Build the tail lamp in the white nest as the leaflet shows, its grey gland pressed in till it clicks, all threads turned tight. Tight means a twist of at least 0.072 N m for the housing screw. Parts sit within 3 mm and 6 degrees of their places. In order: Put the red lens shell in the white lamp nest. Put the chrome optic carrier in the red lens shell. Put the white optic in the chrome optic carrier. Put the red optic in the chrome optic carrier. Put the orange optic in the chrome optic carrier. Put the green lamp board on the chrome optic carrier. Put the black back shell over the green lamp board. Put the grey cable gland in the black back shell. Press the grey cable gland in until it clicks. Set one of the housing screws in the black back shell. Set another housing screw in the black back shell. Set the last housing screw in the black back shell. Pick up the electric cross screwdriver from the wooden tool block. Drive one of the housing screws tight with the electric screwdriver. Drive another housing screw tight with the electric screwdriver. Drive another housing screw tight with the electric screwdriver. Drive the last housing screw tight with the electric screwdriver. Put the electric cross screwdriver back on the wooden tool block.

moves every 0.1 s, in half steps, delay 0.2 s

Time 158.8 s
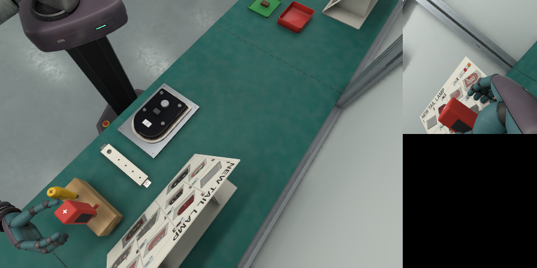C568 R405641252592492539538491408067t515505624i521587625m504587625r488589621l472590609e351588318

R516494510
R534492519500502500500
R548490525
R561492529
R567492531e506468496
R569492529e506470498
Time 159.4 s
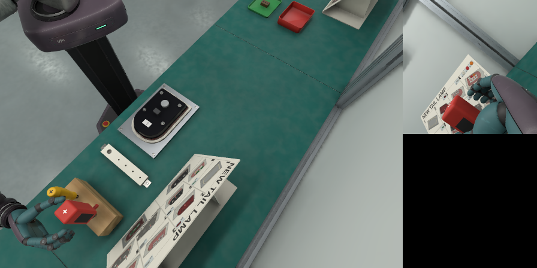C568 R410640254592492538537491408067t515505624i521587625m504587625r488589621l472590609e351585318

R567492529
R555492525
R542494519
R524496512
hold
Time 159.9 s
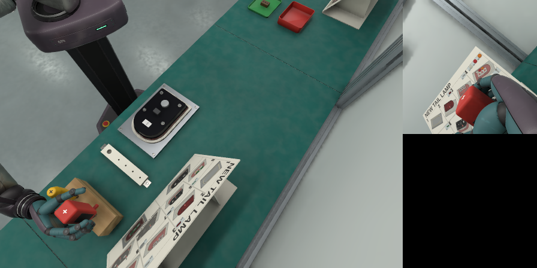C568 R423639259592492538537491408067t515505624i521587625m504587625r488589621l472590609e352579317

hold
hold
hold
Rt502515500i500487500m500489500r500489500l500501500
Rt502521502i502494502m499494503r497492502
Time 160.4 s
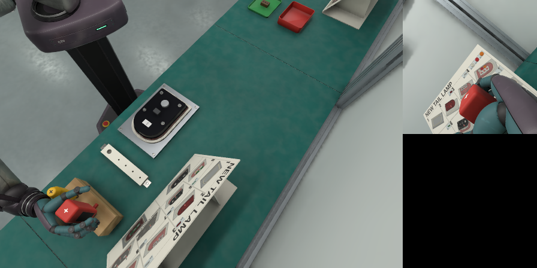C568 R424639260592492538537491408067t515505624i521587625m504587625r488589621l472591609e353578317

Rt502519501i502486499m500486497r497486499l497502499
Rt502518500i502486498m501486497r499486498l496500500
Rt502523497i501486498m501486496r501487497
Rt502527494i500486496m501487495r502487496
Rt501527493i500487496m501488494r502488496
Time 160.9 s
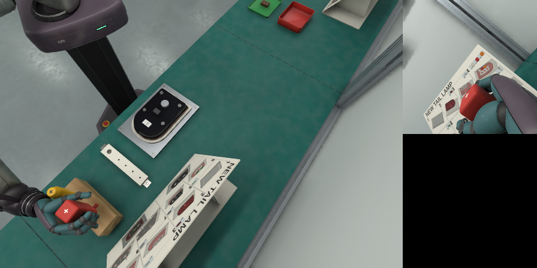C568 R424639260592492538537491408028t517526626i523570625m504568623r486569620l469591609e353578317

Rt500527493m500488494r501488495
Rt499526493i500487495m500489493r501488494
Ri499487495m500489492r501489494
hold
Rm500490492r502490493l499497501
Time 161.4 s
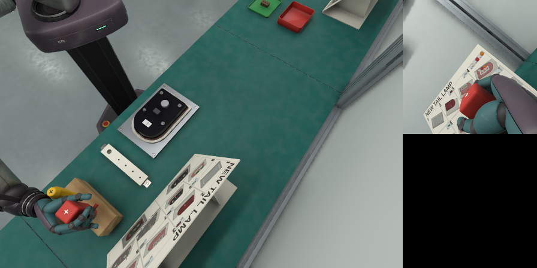C568 R424639260592492538537491408014t518529626i524564621m505552615r488552613l469592608e353578317

Ri499491498m500490492r502490493
Ri499492498
Rm500492493
R500496502r502493495l501498501
R500492504l504499500
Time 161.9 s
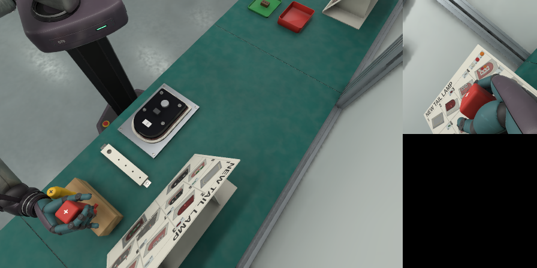C568 R424639260592491538537490408012t518528626i524562620m505549613r487548611l467591609e353579317

R498480502502500500500
R496466502
R496446502500500498500
R498428502l502501500e488444510
R500414504500500500500l501501500e488432512
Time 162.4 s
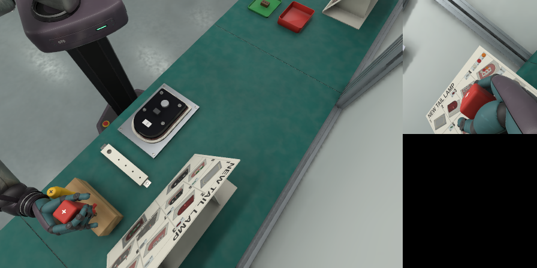C568 R424636260592490538537491408012t517528626i524562620m504549613r486548611l467590609e353577317

R502406506500498502500l500500499e490424514
R510414520500496502500l501498500
R519426538500494502500
R535446565500492502500
R548464587500490500500
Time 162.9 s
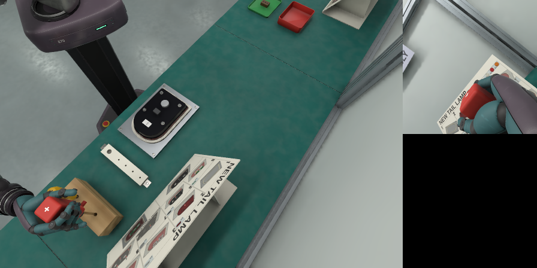C568 R424621261592490539538490408012t517528626i524562620m504549612r487548611l466589608e350565319

R562482609500488500500e498458514
R569494625500488500500
R573502634498488500500
R575504638498488500500
R575504640498488500500e502490502
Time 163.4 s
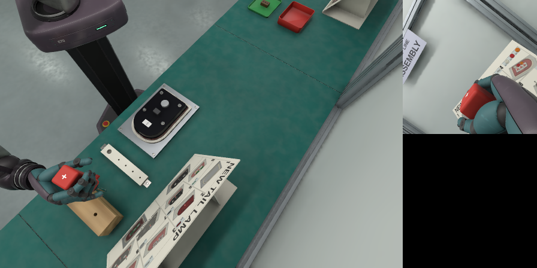C568 R435616282589489545544491411012t517528626i524562620m504549612r487548611l466589608e350554322

R575504640500488502500
R575504640500488502500
R575504638500488502500
R575504638498488500500
R575506638498488500500e518528482
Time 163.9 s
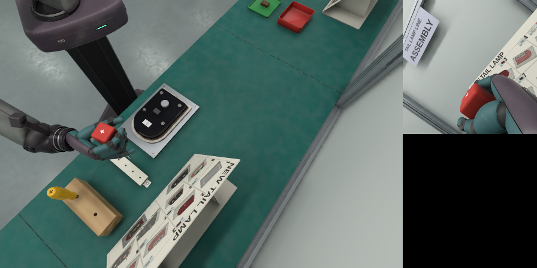C568 R448617305585489551550491414012t517528626i524562620m504549612r487548611l466589608e351552322

R571508633498490500500
R565512625500490502500
R556514605500490502500
R544518583500490502500
R529518557
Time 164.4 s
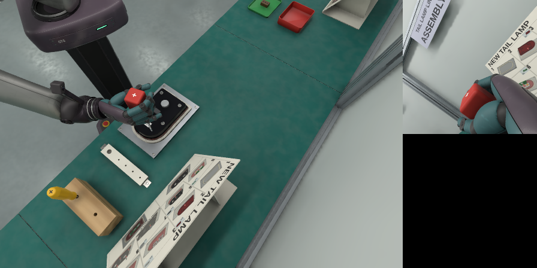C568 R462619331582489557556491418012t517528626i524562620m504549612r487548611l466589608e354558319

R515518532
R506512516498498500500
hold
R500500504
hold
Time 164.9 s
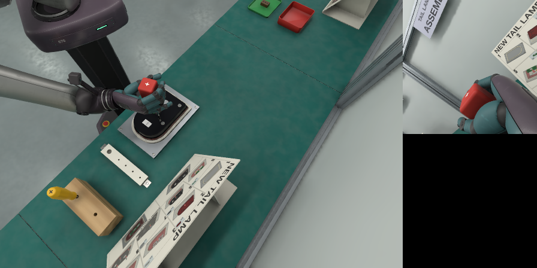C568 R467622340579489560559490420012t517528626i524562620m504549612r487548611l466589608e359565315

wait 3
R498498502
hold
hold
R498502500500500500500
R498506500500500498500
R498512500
R500516502500500498500
R500518502
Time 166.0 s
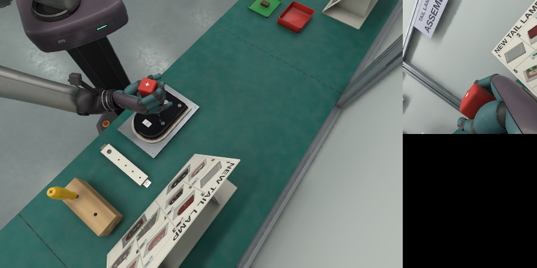C568 R467623340579489560559490420012t517528626i524562620m504549612r487548611l466589608e359566315

R500518502
R500514502
R498514502e498518500
R498514502
R498514500
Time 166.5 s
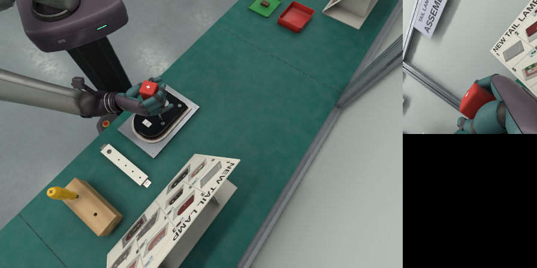C568 R467625340579488560559489420012t518528626i524562620m504549612r487548611l466589608e359569315

R498514500502500502500
hold
hold
hold
hold
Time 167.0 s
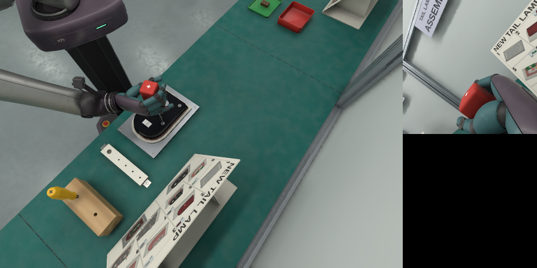C568 R467626340579488560559489420012t519529626i524562620m504549612r487547610l466589609e359569315

hold
hold
hold
hold
hold
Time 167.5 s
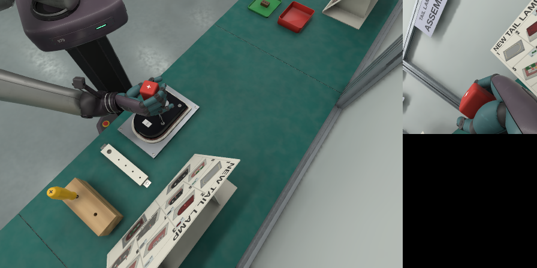C568 R467626340579488560559489420012t519529626i524562620m504549612r487547610l466589609e359569315

hold
hold
hold
hold
R498512498
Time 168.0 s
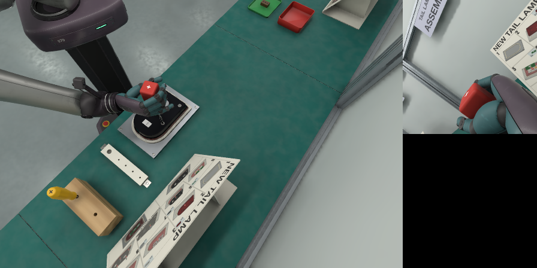C568 R467626340579488560559489420012t519529626i524562620m504549612r487547610l466589609e359570315

hold
hold
hold
hold
hold
